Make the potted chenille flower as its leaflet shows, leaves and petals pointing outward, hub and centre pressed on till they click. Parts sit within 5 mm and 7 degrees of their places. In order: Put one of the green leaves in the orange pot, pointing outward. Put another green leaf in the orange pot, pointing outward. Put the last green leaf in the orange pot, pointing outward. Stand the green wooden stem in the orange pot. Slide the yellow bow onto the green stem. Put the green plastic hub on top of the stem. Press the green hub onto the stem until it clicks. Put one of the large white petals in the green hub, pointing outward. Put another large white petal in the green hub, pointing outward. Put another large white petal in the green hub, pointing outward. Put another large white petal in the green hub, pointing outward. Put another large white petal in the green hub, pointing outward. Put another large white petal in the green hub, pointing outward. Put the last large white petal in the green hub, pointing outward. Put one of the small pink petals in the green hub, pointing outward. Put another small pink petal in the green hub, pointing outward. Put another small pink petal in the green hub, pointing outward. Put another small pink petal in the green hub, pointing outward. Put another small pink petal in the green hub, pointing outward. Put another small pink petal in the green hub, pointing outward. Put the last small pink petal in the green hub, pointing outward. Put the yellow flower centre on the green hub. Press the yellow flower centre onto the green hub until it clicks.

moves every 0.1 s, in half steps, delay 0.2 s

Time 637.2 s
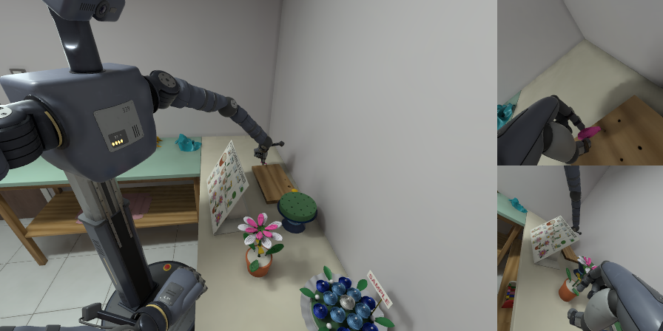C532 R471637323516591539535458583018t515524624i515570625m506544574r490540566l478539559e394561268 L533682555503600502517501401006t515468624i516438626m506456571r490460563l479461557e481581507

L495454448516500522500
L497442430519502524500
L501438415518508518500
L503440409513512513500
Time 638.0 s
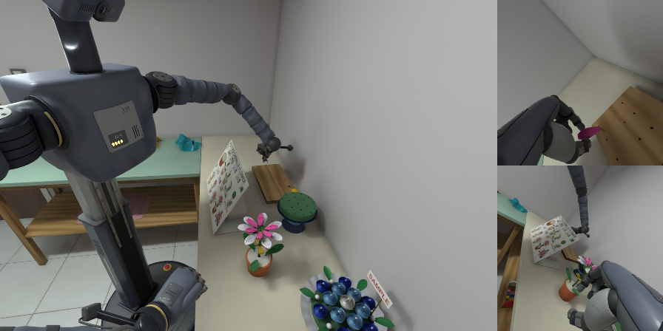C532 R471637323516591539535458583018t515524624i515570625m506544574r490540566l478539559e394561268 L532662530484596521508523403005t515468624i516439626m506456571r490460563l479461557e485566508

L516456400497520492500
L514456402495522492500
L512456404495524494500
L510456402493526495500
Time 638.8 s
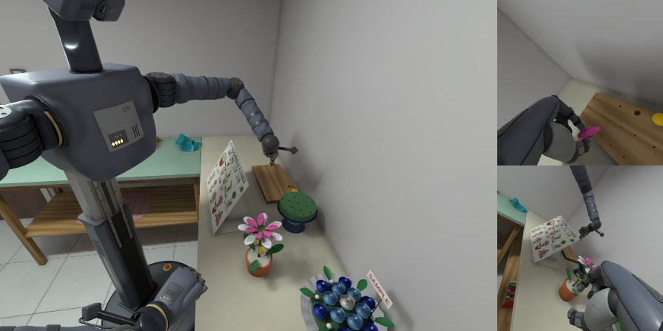C532 R471637323516591539535458583018t515524624i515570625m506544574r490540566l478539559e394561268 L538641485500598520474519405005t516468624i516439626m506456571r490460563l479461557e489559506

L487454409487540507500e506480495
L483456409487544509500
L481458410489546511500
L480462408493546511500
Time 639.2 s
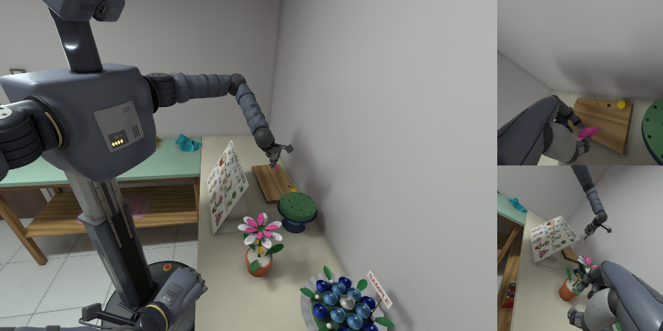C532 R471637323516591539535458583018t515524624i515570625m506544574r490540566l478539559e394562268 L537632466502599513451512414005t516468624i516439626m506456571r490460563l479461557e491555504

L482464405495546509500e522482476
L482468403495548507500e521482470
L480470402494548505500e521486468
L480474402496546502500e524488461
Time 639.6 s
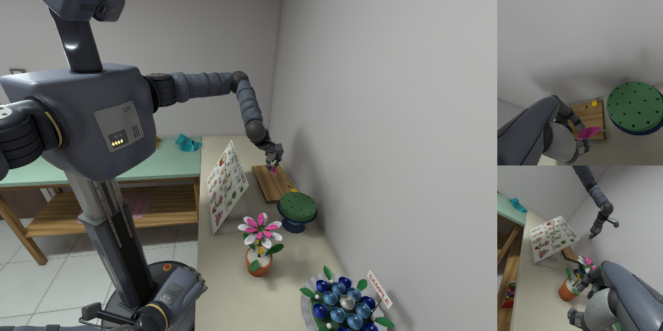C532 R471637323516591539535458583018t515524624i515570625m506544574r490540566l478539559e394562268 L532623443497600507420502439005t516468624i516439626m506456571r490460563l479461557e494551500

L482478401496546500500e525488453
L484482401496548498500e523490453
L486486403496552496500e520492456
L489488409498556496500
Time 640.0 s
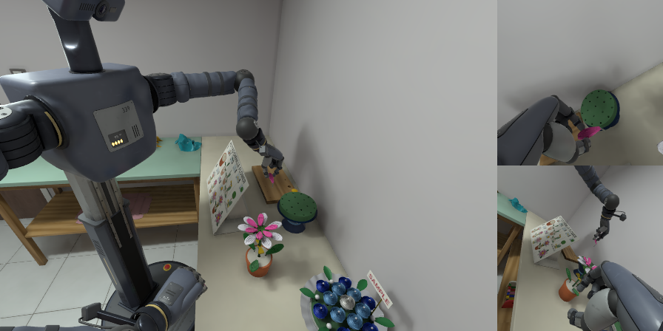C532 R471637323516591539535458583018t515524624i515570625m506544574r490540566l478539559e394561268 L529618424498600505406500467005t516468624i516439626m506456571r490460563l479461557e499548491

L492492420498560498500
L497498430496562500500
L502502441496562500500
L507504451498562498500e498496504
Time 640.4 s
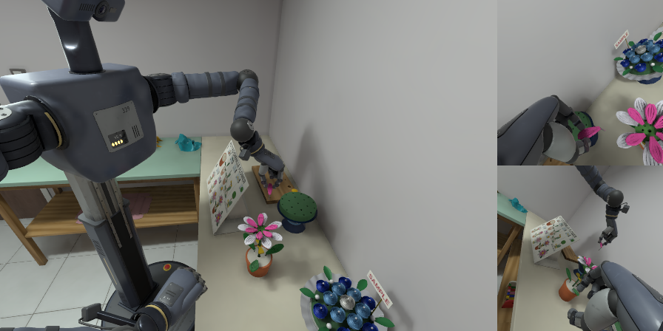C532 R471637323516591539535458583018t515524624i515570625m506544574r490540566l478539559e394562268 L526615404501600504400501509005t516468624i516439626m506456571r490460563l479461557e502547483

L510508459500562498500e498492504
L511512467500556500500e499494506
L506526481498536500500
L504538496498514500500
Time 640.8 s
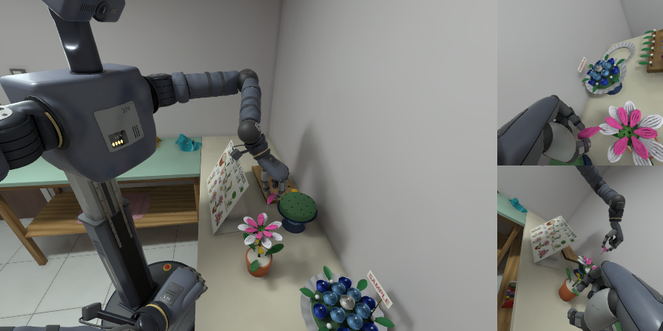C532 R471637323516591539535458583018t515524624i515570625m506544574r490540566l478539559e394562268 L527617391504600502418502558005t516468624i516439626m506456571r490460563l479461557e503546482

L500528502
L500508502500500500500
hold
L500500500
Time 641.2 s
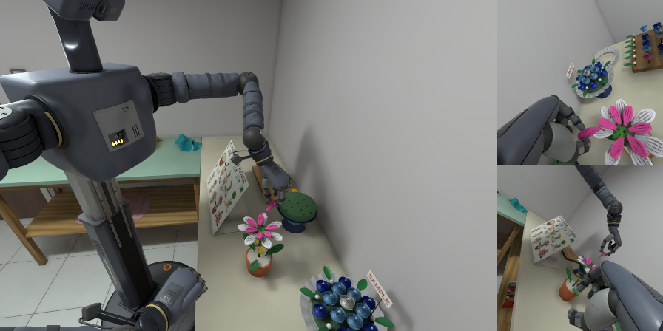C532 R471637323516591539535458583018t515524624i515570625m506544574r490540566l478539559e394561268 L528622389503600501425502567005t516468624i516439626m506456571r490460563l479461557e503549482

L500504500
L496520496498500500500
L489538495496500498500
L489546495496500498500
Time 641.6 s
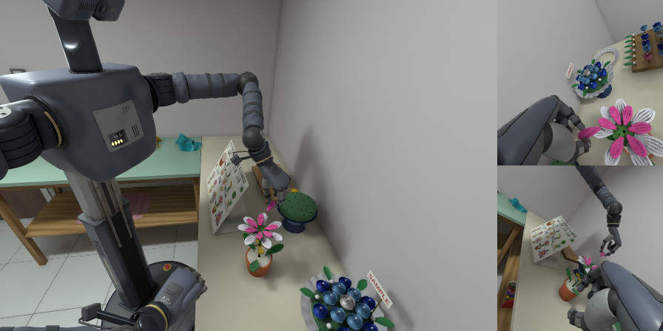C532 R471637323516591539535458583018t515524624i515570625m506544574r490540566l478539559e394561268 L528623389504600501425502567005t516468624i516439626m506456571r490460563l479461557e503549482

L493544495
L498534496
L498524498
L498516500
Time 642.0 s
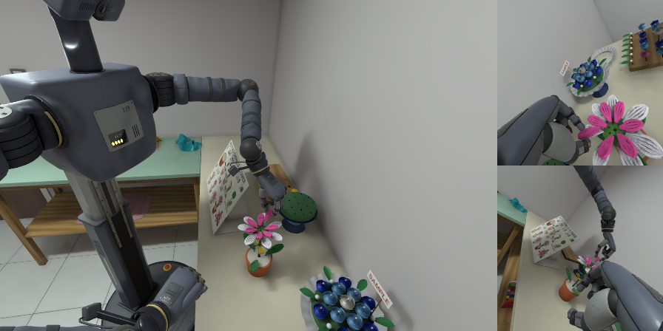C532 R471637323516591539535458583018t515524624i515570625m506544574r490540566l478539559e394561268 L526631388504600499426504567005t516468624i516439626m506456571r490460563l479461557e503555481

L500512500
L500510500e502498498
L500510500
L500510500
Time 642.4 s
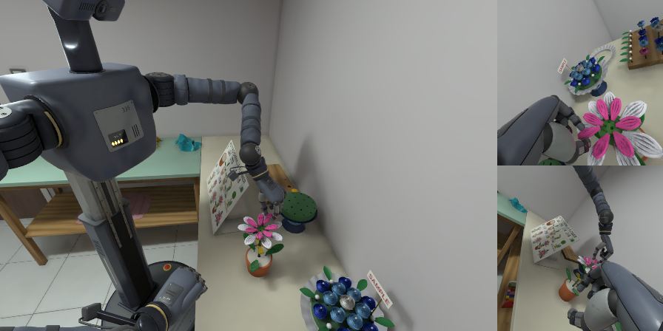C532 R471637323516591539535458583018t515524624i515570625m506544574r490540566l478539559e394561268 L526636388504600499425504567005t516468624i516439626m506456571r490460563l479461557e503558480

L500510500
hold
L500502502
hold
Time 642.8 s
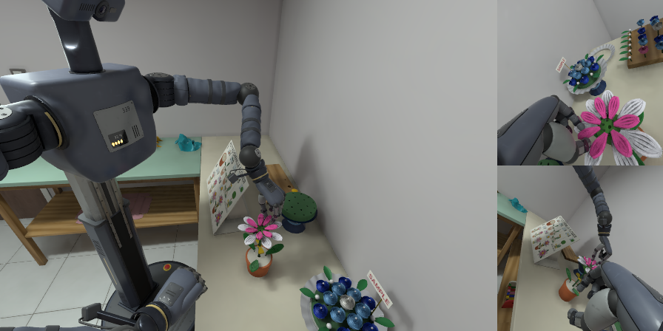C532 R471637323516591539535458583018t515524624i515570625m506544574r490540566l478539559e394562268 L526638388504600499426504567005t516468624i516439626m506456571r490460563l479461557e504558479

hold
hold
hold
hold
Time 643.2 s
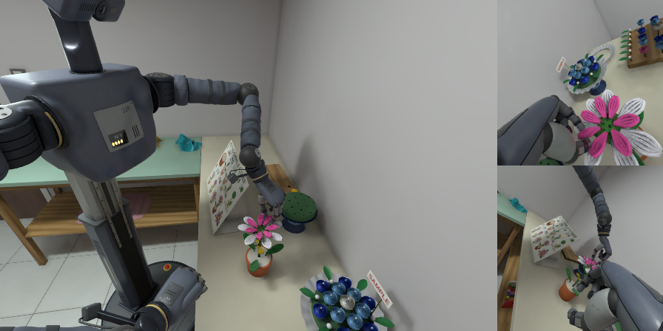C532 R471637323516591539535458583018t515524624i515570625m506544574r490540566l478539559e394562268 L526638388504600499426504567005t516468624i516439626m506456571r490460563l479461557e504559479

hold
L500504500
L500508500
hold
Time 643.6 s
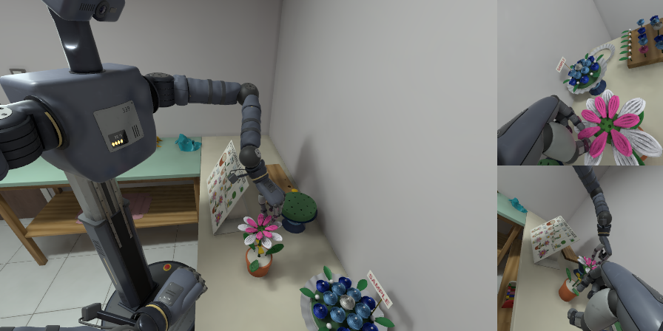C532 R471637323516591539535458583018t515524624i515570625m506544574r490540566l478539559e394562268 L526638388504600499426504567005t516468624i516439626m506456571r490460563l479461557e504559479

L500502500
hold
hold
Lt499498499i500503499m500500499l500500499
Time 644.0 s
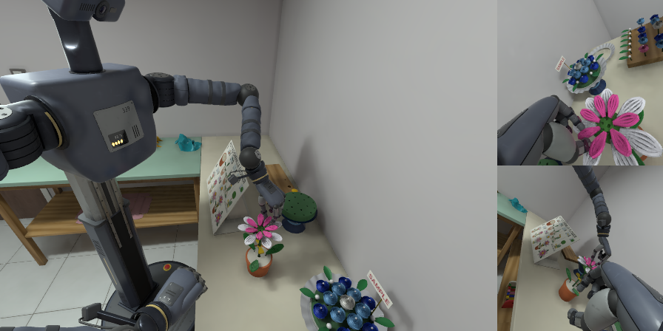C532 R471637323516591539535458583018t515524624i515570625m506544574r490540566l478539559e394562268 L526639388504600499426504567005t516468624i516439626m506456571r490460563l479461557e504559479

Lt500499500i500501500l500500499
Lt500501500i500499500m500500501l500500501
Lt501502500i500498500m500500501l500500501
Lt501503500i500496500
Lt500503500
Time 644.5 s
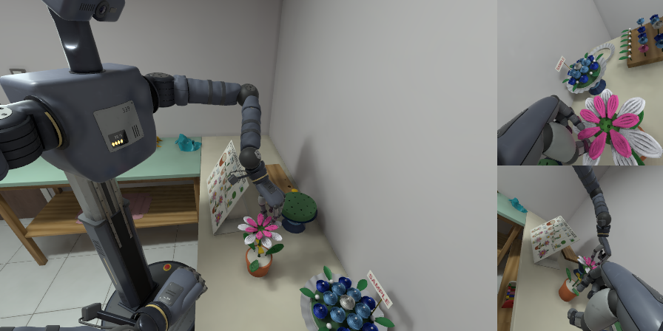C532 R471637323516591539535458583018t515524624i515570625m506544574r490540566l478539559e394562268 L526639388504600499426504567006t515468624i516438626m506456571r490460563l478461557e504559479

hold
Lm500500501r500500502l501500501
L500498500i499499500m500500502
L498488500r500500502l501500502
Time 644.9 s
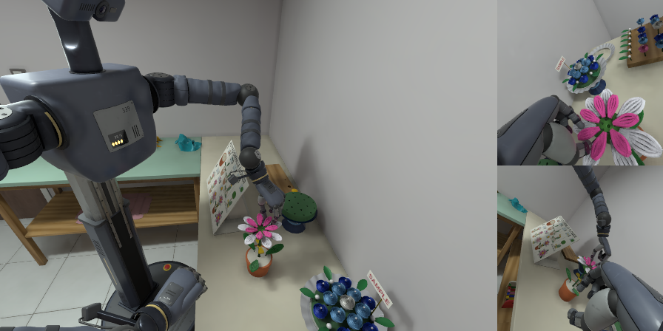C532 R471637323516591539535458583018t515524624i515570625m506544574r490540566l478539559e394562268 L526639388504600499426504567011t516471624i516435626m506456572r490460563l478461557e504559479

L498474500l500500501
L501468506498498500500m500500501r500500501l500500501
L501472514498494500500
L508478537494480505500
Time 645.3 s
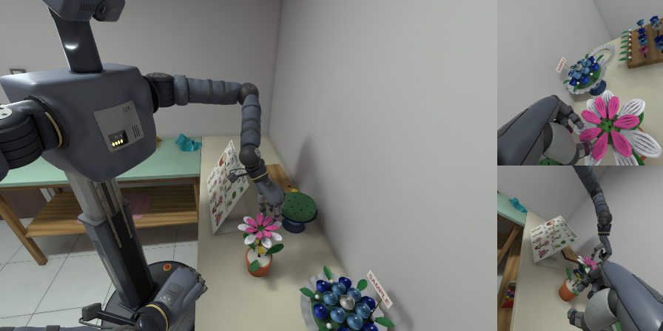C532 R471637323516591539535458583018t515524624i515570625m506544574r490540566l478539559e394562268 L526637388504600499426504567012t515472624i515434626m506456573r490460565l479461559e503558480

L515484567493466509500e477492555
L521486588491460511500e469490566
L528484596493462511500e463490568
L541484590505482512500e469480553
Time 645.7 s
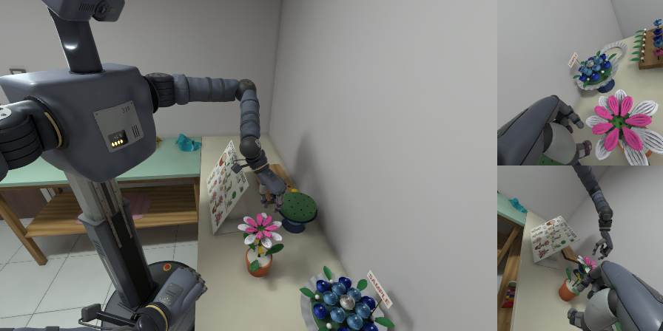C532 R471637323516591539535458583018t515524624i515570625m506544574r490540566l478539559e394562268 L528632396502600496417503555012t515472624i515434626m506457574r490460566l479461560e500556488

L554484579515504512500e481470532
L566486574517510510500e486474522
Re502496500 L570488573515506507500e488482517
L568490579510500501500e484490522
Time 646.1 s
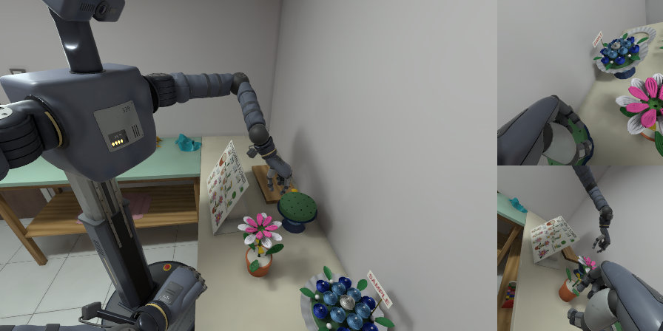C532 R471637324516591539535458584018t515524624i515570625m506544574r490540566l478539559e394562268 L536628416494600498410495542012t515472624i515434626m506457574r490460566l479461560e494552500

L565492584506496499500e484496520
L563496586506494499500e488496515
L561504586508496499500
L557516583514504497500
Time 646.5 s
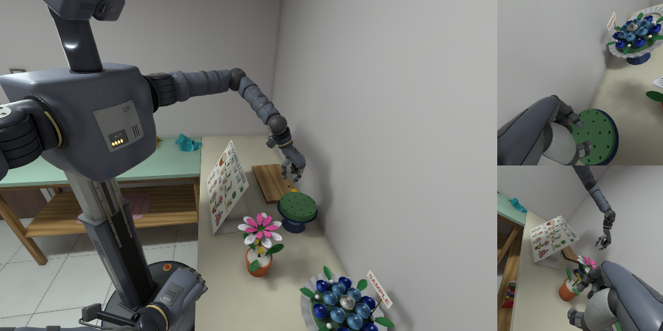C532 R472637323516591539535458583018t515524624i515570625m506544574r490540566l478539559e394561268 L549626430491599506410489543012t515472624i515434626m506457574r490460566l479461560e491549504

L551530581519514494500
L540546576525524491500
L527562570529530489500
L515574565524530483500e500518500
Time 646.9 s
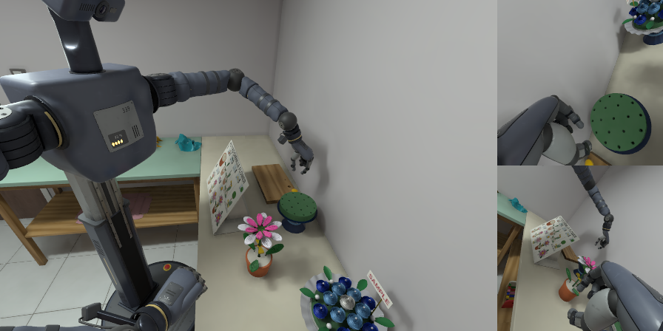C532 R471637323516591539535458583018t515524624i515570625m506544574r490540566l478539559e394561268 L563629452493599516411487544012t515472624i515434626m506457574r490460566l479461560e489550505

L508582561518524480500
L504586560510516479500
L502588558502510480500
L500586554496506480500
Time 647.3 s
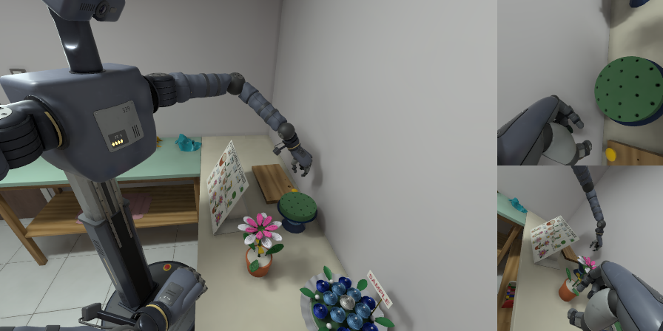C532 R471637323516591539535458583018t515524624i515570625m506544574r490540566l478539559e394561268 L568642465506595532420486558012t515472624i515434626m506457574r490460566l479461560e489555505

L497584551494504481500
L500576542494502484500
L505566532495500492500
L506542517498500496500
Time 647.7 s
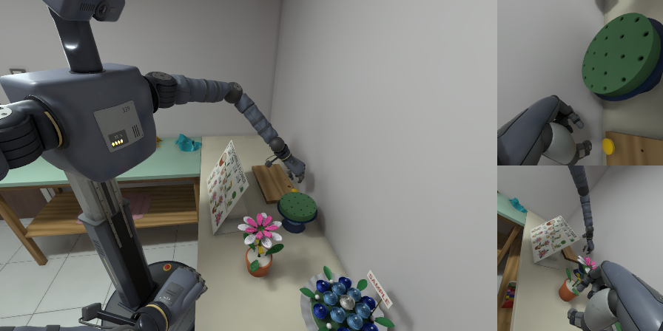C532 R471637323516591539535458583018t515524624i515570625m506544574r490540566l478539559e394561268 L569664479524592531423499564012t515472624i515434626m506457574r490460566l479461560e486566507

L505516506
hold
L500498498
hold
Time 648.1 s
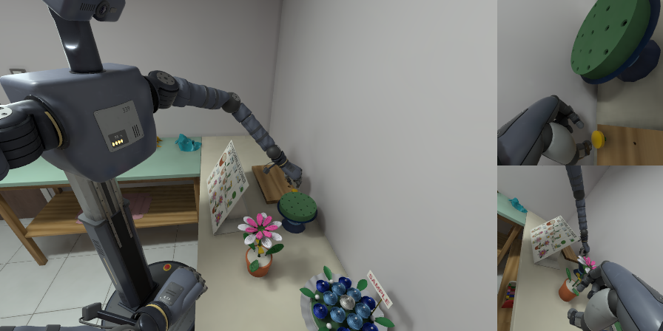C532 R472637323516591539535458583018t515524624i515570625m506544574r490540566l478539559e394561268 L570674484528591530423503564012t515472624i515434626m506457574r490460566l479461560e484575506

Lt500502500i500499500
Lt500510500i500491500
Lt500512500i500489500
hold
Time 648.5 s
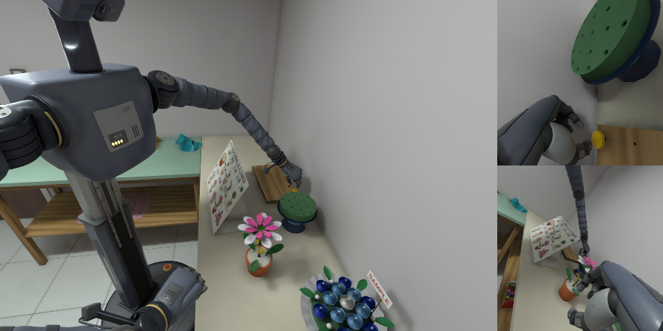C532 R471637323516591539535458583018t515524624i515570625m506544574r490540566l478539559e394561268 L570673483528591530423503564012t515472624i515434626m506457574r490460566l479461560e484575506

hold
hold
hold
hold
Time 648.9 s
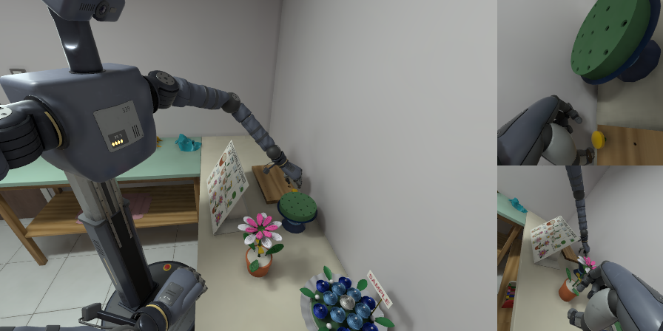C532 R471637323516591539535458583018t515524624i515570625m506544574r490540566l478539559e394561268 L570673483528591530423503564029t515484624i515423626m506456574r490460566l479461560e484575506

hold
L502506500500490500500
L508512501500476500500
L510522503500466502500e513522474
L513526505500462502500e517524468
L515532507500470502500
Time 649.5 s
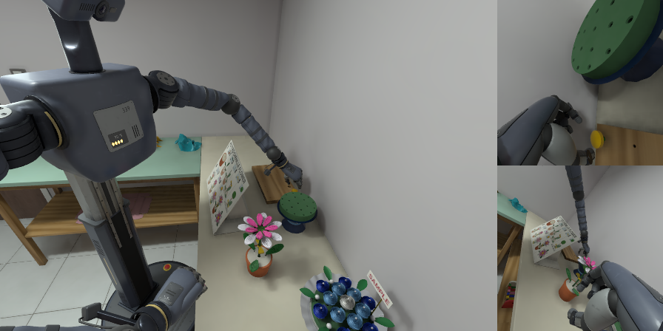C532 R471637323516591539535458583018t515524624i515570625m506544574r490540566l478539559e394561268 L571675483525591532418503557029t515484624i515423626m506456574r490460566l479461560e484578504

L511538513500482502500
L507536513500492500500
L505528512
L503516508
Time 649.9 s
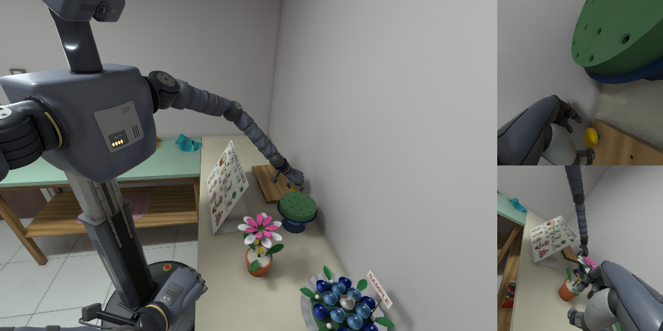C532 R472637323516591539535458583018t515524624i515570625m506544574r490540566l478539559e394561268 L573682485516592536408501538029t515484624i515423626m506456574r490460566l479461560e488583497

hold
hold
Lt500497500i500502500
Lt500494500i500506500
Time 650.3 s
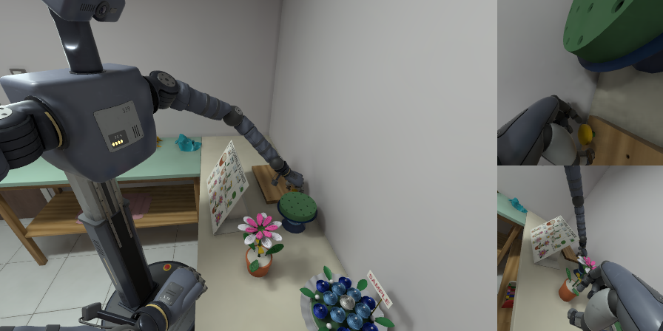C532 R471637323516591539535458583018t515524624i515570625m506544574r490540566l478539559e394561268 L574686487516592536407502537029t515484624i515423626m506456574r490460566l479461560e488587494

hold
Lt500495500i500506500
Lt500496500i500506500
Lt500496500i500506500
Lt499500500i500502500
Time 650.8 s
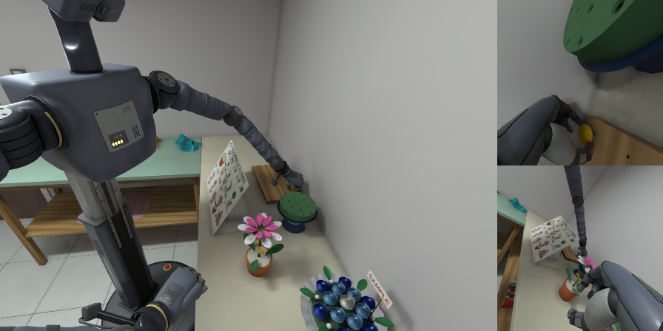C532 R471637323516591539535458583018t515524624i515570625m506544574r490540566l478539559e394561268 L574686487516592536407502537021t515478624i515428626m506456574r490460566l479461560e488587494

Lt500496499i500505498
Lt501491498i501509497m500500497r500500497l500500498
Lt501488497i501512497l501500497
Li501510498m500500497r500500497
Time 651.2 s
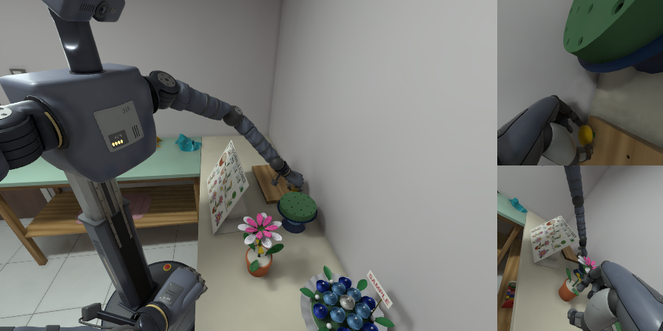C532 R471637323516591539535458583018t515524624i515570625m506544574r490540566l478539559e394561268 L574686487516592536407502537018t515477625i515431626m506456574r490460566l479461560e488587494

Lt501489498i501510498m500500497r500500497l501499497
Lm500500497r500500497
Lm500500497r500500497l500500498
Lm500500497r500500497l500500498
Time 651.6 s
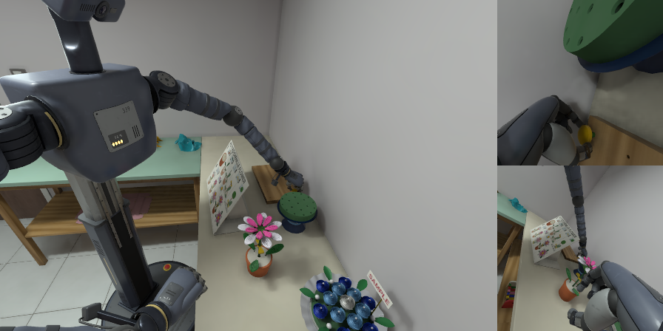C532 R471637323516591539535458583018t515524624i515570625m506544574r490540566l478539559e394561268 L574686487516592536407502537015t515475624i515434625m506456570r490460562l479461556e488587494

hold
L500494500t501489498i502511498m500500497r500499497l500499498
L498486500
L498478498i501511497m500500497l500499498
L498476496502500500500
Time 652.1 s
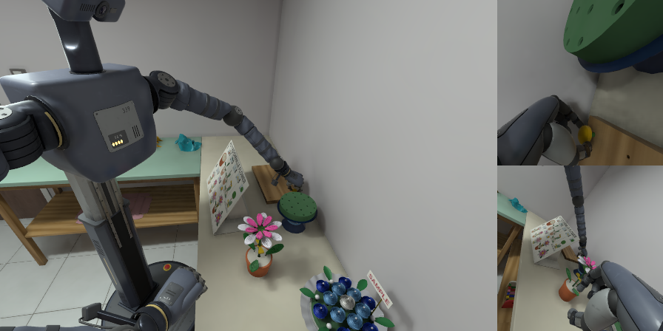C532 R471637323516591539535458583018t515524624i515570625m506544574r490540566l478539559e394561268 L574685487516592536407502537013t516474624i515435625m506456566r490460558l479460553e488586494

L495468490m500499498r499499499l500499499
L492458481502502498500
L485438469504502496500
L478420458506502495500i501509498r500498499
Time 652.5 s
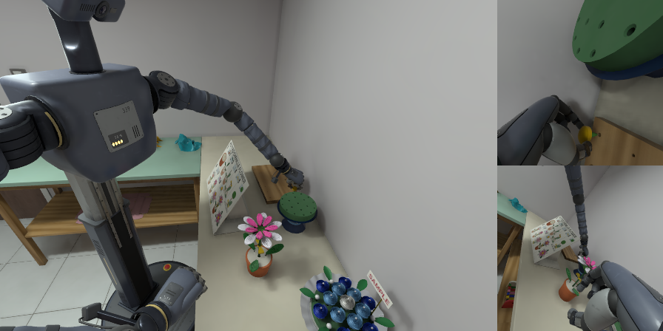C532 R471637323516591539535458583018t515524624i515570625m506544574r490540566l478539559e394561268 L574681486516592537407501537012t516473624i515436625m507456563r490459557l478459551e487583498

L475410448508504495500
L474410442506506495500
L473416436504506498500t500488497i501511497e498462516
L475424430504506500500
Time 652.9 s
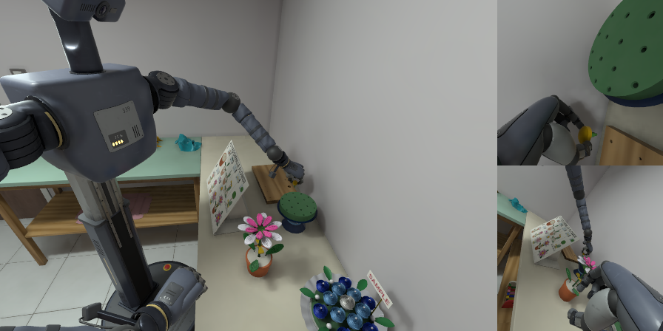C532 R471637323516591539535458583018t515524624i515570625m506544574r490540566l478539559e394561268 L569663478521589540408503539012t516473624i515436625m507455562r490457556l478458551e484574506

L471438418500508504500
L468452409499510506500
L466462403499512506500
L464468403497516506500
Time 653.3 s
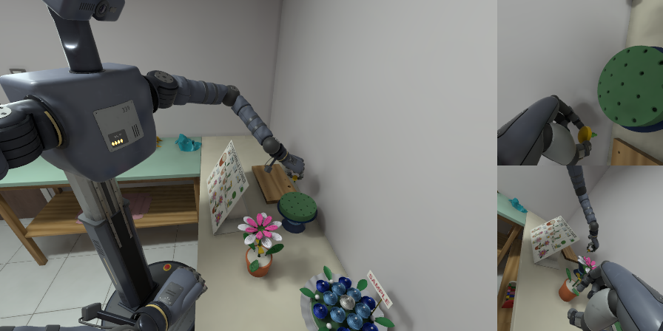C532 R471637323516591539535458583018t515524624i515570625m506544574r490540566l478539559e394561268 L564647462523588541410503544011t515472624i515437625m507455562r490457555l478458551e484568509

L460472404496518504500e522498476
L458472404498520504500e523496473
L456472406498520504500e523500469
L456472406496522502500e523502467
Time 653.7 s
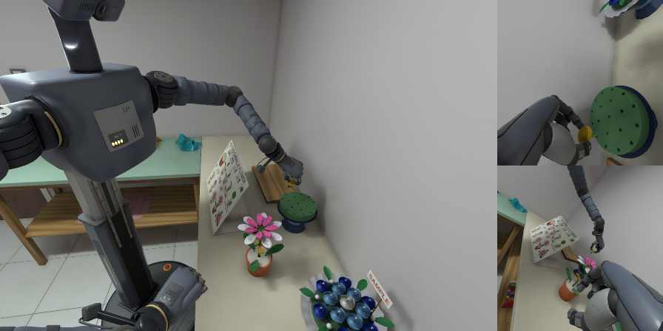C532 R471637323516591539535458583018t515524624i515570625m506544574r490540566l478539559e394561268 L556639441524590536416501554011t515472624i515437625m507455562r490457555l478458551e488568504

L454474404498524502500
L450474407498526502500
L448474409496528500500
L445474411496532498500
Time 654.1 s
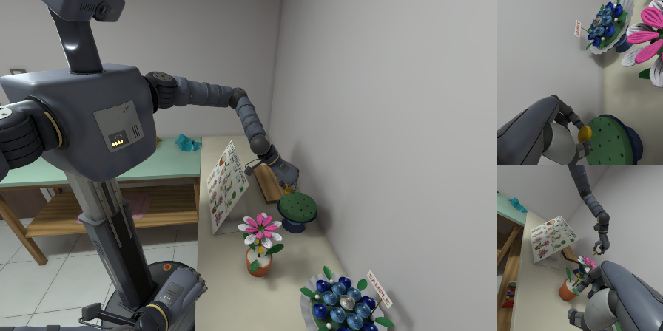C532 R471637323516591539535458583018t515524624i515570625m506544574r490540566l478539559e394561268 L547634422528591532425500566011t515472624i515437625m507455562r490457555l478458551e493568497

L439474416494536497500e515498472
L436476422493542495500e512496477
L436484426494548497500e509498485
L439490432496554498500t502489497e509494485
